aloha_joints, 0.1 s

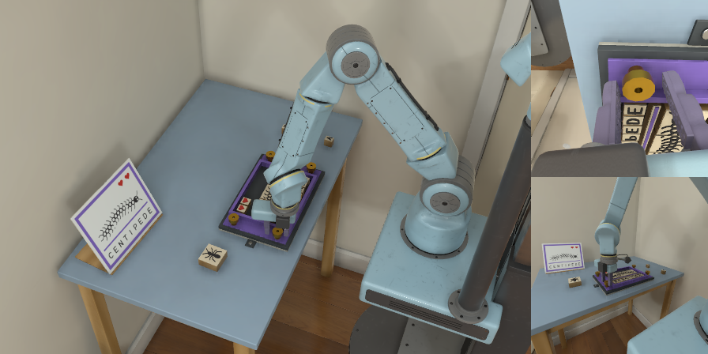R joints -7 33 21 132 -41 24 -53, 404 147 49, 0 -1 -100, 97 25 0, 36. Torso joints 461. Base. Camera 34 1140 1331, 27 -64 -72, -92 -39 0
[-0.117, 0.574, 0.361, 2.302, -0.714, 0.412, -0.927, 0.49, 0.461, 0.000, 0.000, 0.000]

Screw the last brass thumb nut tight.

[0.008, 0.600, 0.485, 2.299, -0.864, 0.457, -1.311, 0.49, 0.461, 0.000, 0.000, 0.000]
